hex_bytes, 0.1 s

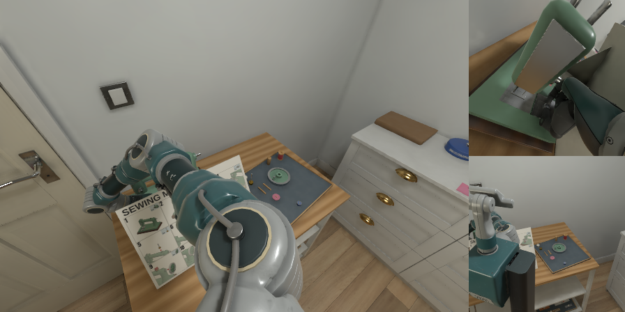R -334 706 430, 4 100 5, 87 -6 48, 2, tips 18 34 106, 18 57 108, 7 45 63, -10 42 56, -22 41 51. Base. Head -80 43. Camera 751, 0 68 73, 100 0 0

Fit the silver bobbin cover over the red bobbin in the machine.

800800800800800800FFF800800800800800800800800800800800800800800800800800800800800
